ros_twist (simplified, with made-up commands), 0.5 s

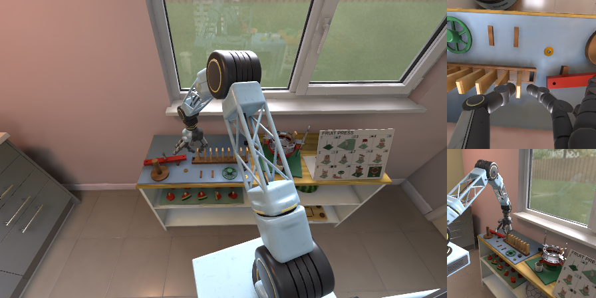R 784 124 119, -1 -4 -100, 26 96 -4, 21, tips 0 -24 175, 30 125 157, 0 20 178, -30 122 159. Camera 17 181 918, 66 -19 -72, -28 -96 0

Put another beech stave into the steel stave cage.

twist: {linear: {x: 0.000, y: 0.000, z: 0.000}, angular: {x: 0.00, y: 0.00, z: 0.00}}
gripper: {position: 0.007}
thumb: {thumb_x: 0.000, thumb_y: 0.013, thumb_z: 0.000}
index: {index_x: 0.000, index_y: 0.000, index_z: 0.000}
middle: {middle_x: 0.000, middle_y: -0.019, middle_z: 0.000}
ring: {ring_x: 0.000, ring_y: 0.000, ring_z: 0.000}
